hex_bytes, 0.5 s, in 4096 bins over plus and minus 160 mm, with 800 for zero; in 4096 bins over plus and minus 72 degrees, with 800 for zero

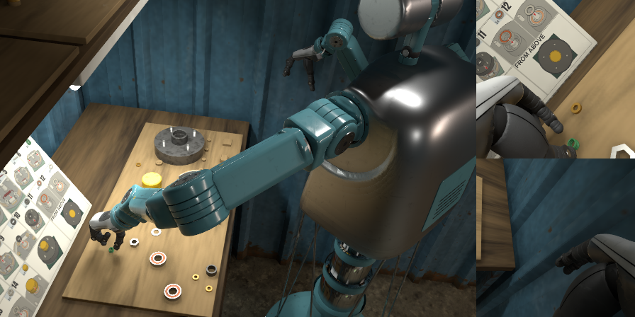R 253 709 1299, 0 100 0, -65 0 76, 96, tips 15 -12 123, 21 106 124, 4 106 125. L -264 917 751, 0 100 0, 96 0 -28, 10, tips 15 -29 125, 15 -65 125, 6 -44 74. Base. Camera 962, 5 63 77, 100 -7 0

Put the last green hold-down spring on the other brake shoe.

8008008008008008000008008008008008008008008008008017FF8AE800800800E9D7FF7DA7F9801814800800800800800800800
